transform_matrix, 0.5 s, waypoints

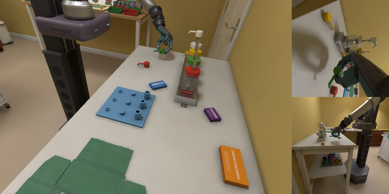R 445 188 922, -12 -63 -76, 98 -18 0, 26, tips 14 25 124, 24 66 126, 6 67 125, -10 42 57, -22 41 52. Base. Camera 586 -705 1289, -18 76 -63, 96 29 7
matrix: 0.142 0.983 -0.117 0.445 0.750 -0.184 -0.635 0.188 -0.646 0.002 -0.764 0.922; gripper: 0.026; thumb: 0.014 0.025 0.124; index: 0.024 0.066 0.126; middle: 0.006 0.067 0.125; ring: -0.010 0.042 0.057; little: -0.022 0.041 0.052
base: 0.000 0.000 0.000

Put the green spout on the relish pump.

matrix: 0.169 0.983 -0.071 0.445 0.898 -0.183 -0.400 0.187 -0.406 0.004 -0.914 0.954; gripper: 0.011; thumb: 0.015 0.033 0.123; index: 0.024 0.063 0.125; middle: 0.006 0.065 0.124; ring: -0.011 0.043 0.057; little: -0.021 0.040 0.052
base: -0.001 0.000 0.000
